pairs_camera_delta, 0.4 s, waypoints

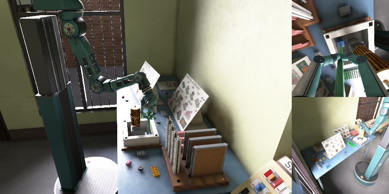R 16 117 1192, -2 91 42, -79 -27 55, 7, tips 0 -9 151, 8 5 150, -15 9 153. Base. Camera 1565, -1 -90 -44

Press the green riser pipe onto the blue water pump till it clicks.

position x=+0 y=+5 z=+3 rotation rx=+0.0 ry=+0.0 rz=+0.1 grip=-7 thumb thumb_x=+0 thumb_y=+7 thumb_z=-4 index index_x=-7 index_y=-4 index_z=-4 middle middle_x=+16 middle_y=-5 middle_z=-7 | base forward=+0 left=+0 turn_left=+0.0
